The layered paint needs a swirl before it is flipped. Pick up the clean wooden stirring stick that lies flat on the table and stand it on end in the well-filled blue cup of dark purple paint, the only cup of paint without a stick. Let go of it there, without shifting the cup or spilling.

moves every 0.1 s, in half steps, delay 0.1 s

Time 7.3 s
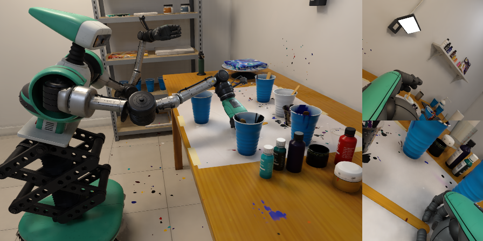C524 R549615477505600502543500410005t517533605i518561606m506543564r490541558l479541552e460580461 L479529590521502402405525480096t515512623i521394624m504394625r487393622l472396602e415612614

hold
Rm500501499r499502499
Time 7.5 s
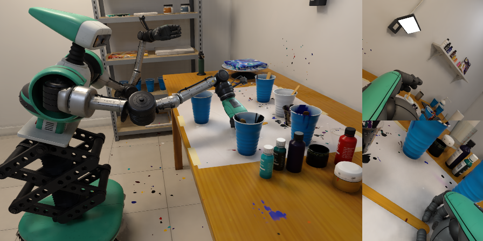C524 R549615476505600502543500410005t517533605i518561607m506544563r490541556l478541551e460580461 L479529590521502402405525480096t515512623i521394624m504394625r487393622l472396602e415612614

hold
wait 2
R500496498
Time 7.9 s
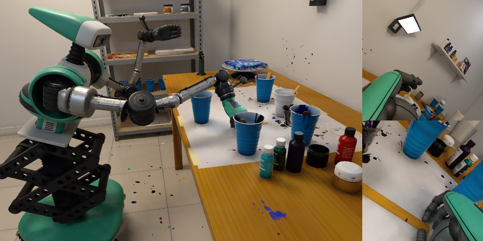C524 R549615477505600502544500410006t517533605i518561607m506545562r490543556l478542551e460580461 L479529590521502402405525480096t515512623i521394624m504394625r487393622l472396602e415612614

R500484498
R500474498t501509496i502491496
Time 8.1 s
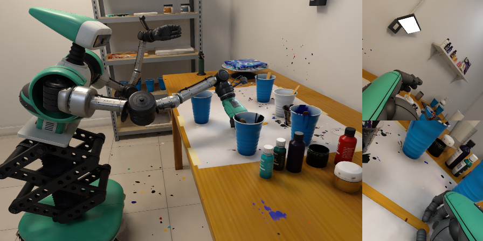C524 R549615476505600502543500410006t518533606i518561607m506545562r490543556l478542551e460580461 L479529590521502402405524480096t515512623i521394624m504394625r487393622l472396602e415612614

R498466500500498500500
R498450502498490496500
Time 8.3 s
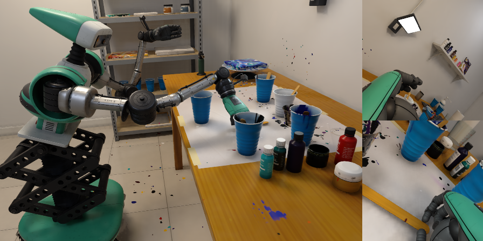C524 R549612476505600502543500410006t518533606i519561607m506545562r490543556l478542551e460579461 L479529590521502402405524480096t515512623i521394624m504394625r487393622l472396602e415612614

R498432504496482492500
R496414504493466486500
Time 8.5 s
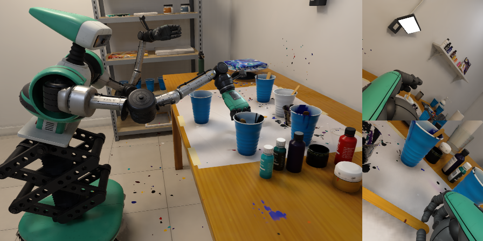C524 R549606476507600501548498412005t518533606i519560607m506545562r490543556l478542551e460577460 L479529590521502402405525480096t515512623i521394624m504394625r487393622l472396602e415612614

R492404506489454481500e489488433
R488404509485446477500
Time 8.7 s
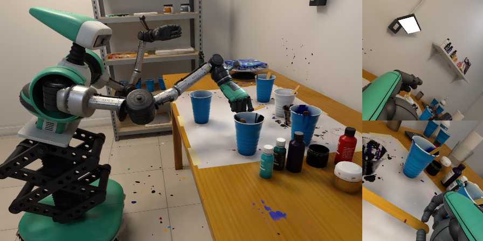C524 R549596477513599500560492420005t518533606i519560607m506545562r490543556l478542551e460576455 L479529590521502402405524480096t515512623i521394624m504394625r487393622l472396602e415612614

R487410513481444477500
R485418515479446479500
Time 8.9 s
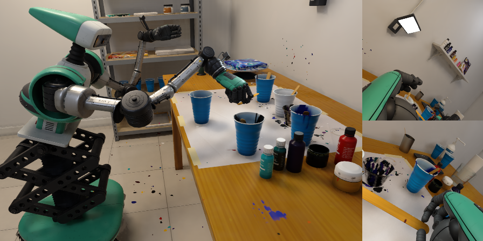C524 R549585478522597497573481435005t518533606i519560607m506545562r490543556l478542551e458575447 L479529590521502402405525480096t515512623i521394624m504394625r487393622l472396602e415612614

R485422515477446479500
R481426515473446479500
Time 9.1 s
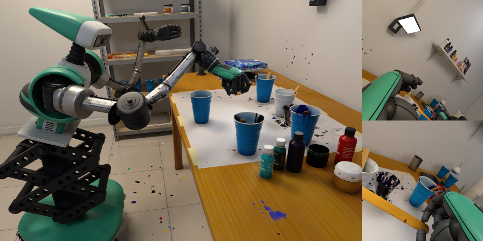C524 R547576479531595494583470453005t518533606i519560607m506545562r490543556l478542551e456574441 L479529590521502402405524480096t515512623i521394624m504394625r487393622l472396602e415612614

R479430515471448479500
R477434517469448480500e478482453
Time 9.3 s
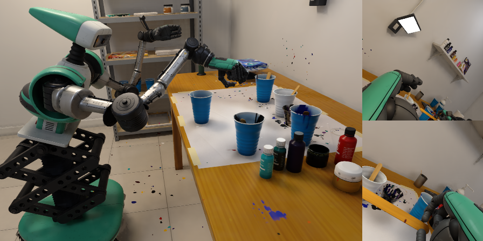C524 R546568481540591491587459474005t518533606i519560607m506545562r490543556l478542551e454573436 L479529590521502402405524480096t515512623i521394624m504394625r487393622l472396602e415612614

R475436519467450480500
R473442519465452482500
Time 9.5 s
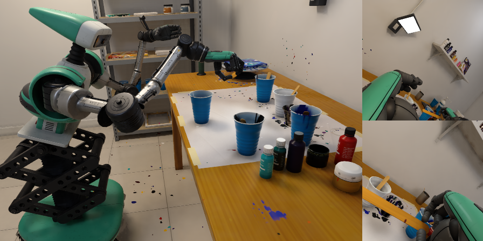C524 R543560483549586488587450496005t518533606i519560607m506545562r490543556l478542551e452571431 L479529590521502402405524480096t515512623i521394624m504394625r487393622l472396602e415612614

R471448522461454482500
R469454522459456482500
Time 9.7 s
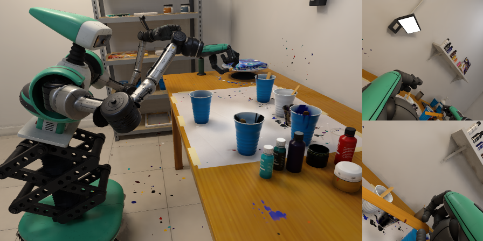C524 R541554485557581486582445518005t518533606i519560607m506545562r490543556l478542551e450569427 L479529590521502402405524480096t515512623i521394624m504394625r487393622l472396602e415612614

R467458522457456482500
R465464524453458482500
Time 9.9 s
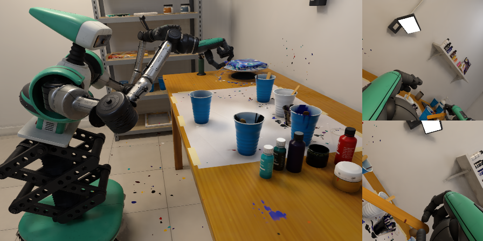C524 R538549487565574483573445540005t518533606i519560607m506545562r490543556l478542551e448568424 L479529590521502402405524480096t515512623i521394624m504394625r487393622l472396602e415612614

R465472526451462484500t500510495
R463478526449464485500e485478483
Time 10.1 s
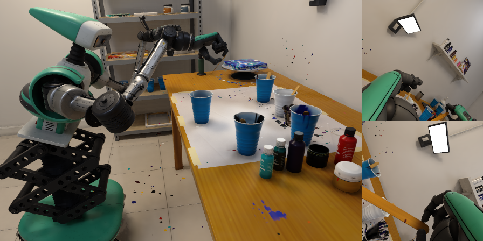C524 R534545490573566481562449560005t518533606i519560607m506545562r490543556l478542551e446566422 L479529590521502402405525480096t515512623i521394624m504394625r487393622l472396602e415612614

R461484524447466487500
R461492522447468487500
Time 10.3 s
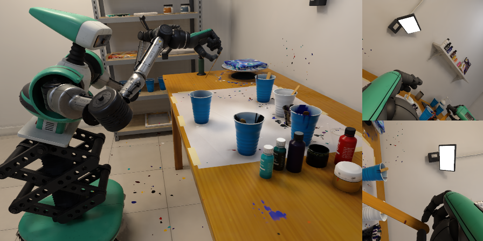C524 R531542493579558478550460576005t517533606i519560607m506545562r490543556l478542551e445564420 L479529590521502402405524480096t515512623i521394624m504394625r487393622l472396602e415612614

R461502524447470489500
R463510522449474491500
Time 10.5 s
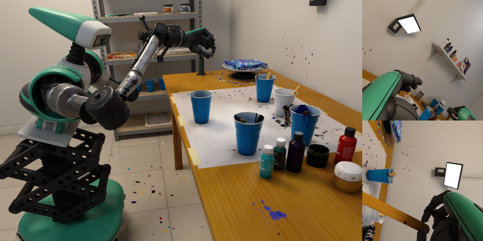C524 R526542495584549477539474588005t517533606i519560607m506545562r490543556l478542551e444562419 L479529590521502402405525480096t515512623i521394624m504394625r487393622l472396602e415612614

R467512518456480492500
R477510513468486496500
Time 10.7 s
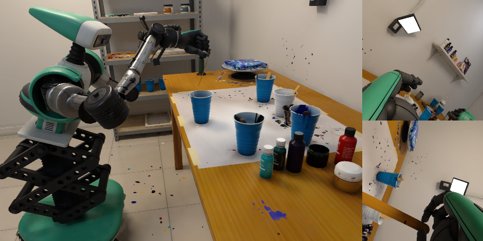C524 R523542497588542477530490595005t517533606i519560607m506545562r490543556l478542551e443561418 L479529590521502402405524480096t515512623i521394624m504394625r487393622l472396602e415612614

R486506509480492497500
R494502504
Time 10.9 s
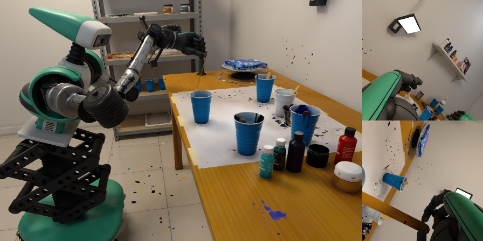C524 R521543499590538476526500597005t517533606i519560607m506545562r490543556l478542551e443561418 L479529590521502402405525480096t515512623i521394624m504394625r487393622l472396602e415612614

R498500500498498500500
hold
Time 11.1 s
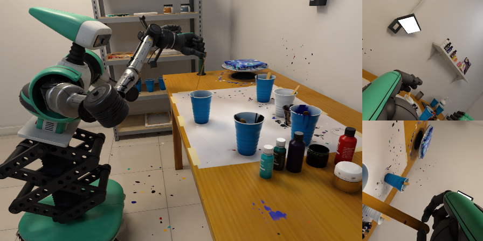C524 R520544499590536476525502597005t517533606i519560607m506545562r490543556l478542551e443560418 L479529590521502402405524480096t515512623i521394624m504394625r487393622l472396602e415612614

hold
R502508506500500498500
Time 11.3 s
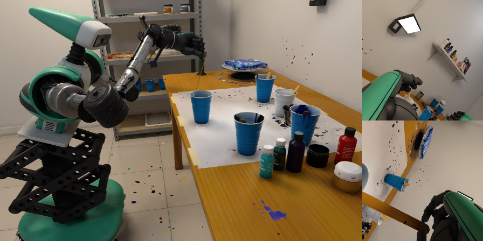C524 R520543499590537477525502597005t517533606i519560607m506545562r490543556l478542551e443560418 L479529590521502402405524480096t515512623i521394624m504394625r487393622l472396602e415612614

R505520512500500496500
R505540514498500494500
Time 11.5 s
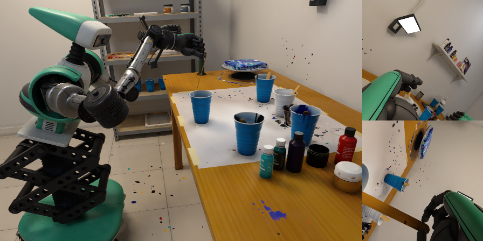C524 R521545500590536476525502597005t517533606i519560607m506545562r490543556l478542551e443561418 L479529590521502402405525480096t515512623i521394624m504394625r487393622l472396602e415612614

R505556512498500494500
R504564506e491520488
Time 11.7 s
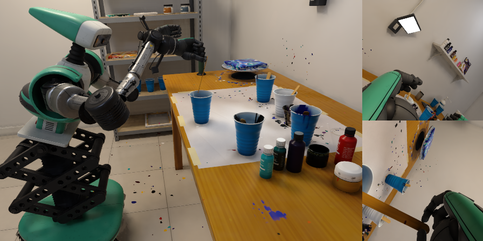C524 R521550501591533476525502597005t517533606i519560607m506545562r490543556l478542551e443562418 L479529590521502402405524480096t515512623i521394624m504394625r487393622l472396602e415612614

R500564502
R498564500
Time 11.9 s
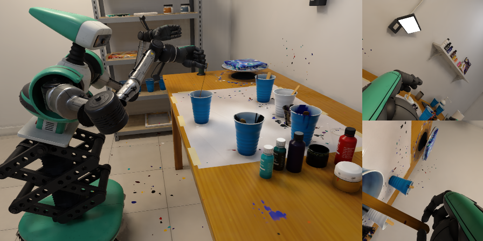C524 R522557502591533476525502597005t517533606i519560607m506545562r490543556l478542551e443565418 L479529590521502402405524480096t515512623i521394624m504394625r487393622l472396602e415612614

R498566500
R500564500t502510494i501492497
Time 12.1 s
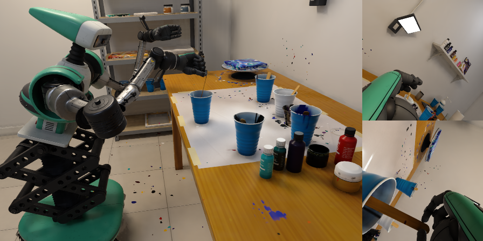C524 R522564502591533476525502597005t517533606i519560607m506545562r490543556l478542551e442567416 L479529590521502402405524480096t515512623i521394624m504394625r487393622l472396602e415612614

R500558500
R498548500
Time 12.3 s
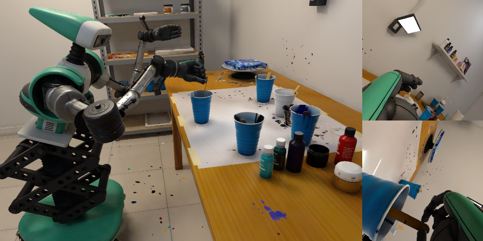C524 R522571502591533476525502597005t517533606i519561608m506545562r490543556l478542551e441570415 L479529590521502402405524480096t515512623i521394624m504394625r487393622l472396602e415612614

R498538500502500500500
R500526500
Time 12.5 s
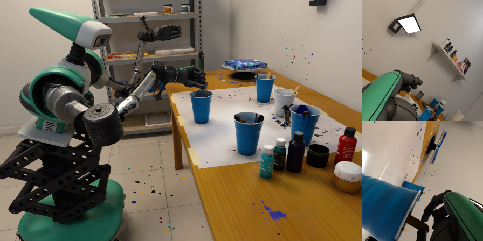C524 R522576502591532476525502597005t518534605i519561609m506545562r490543556l478542551e440573415 L479529590521502402405524480096t515512623i521394624m504394625r487393622l472396602e415612614

R500516500
hold
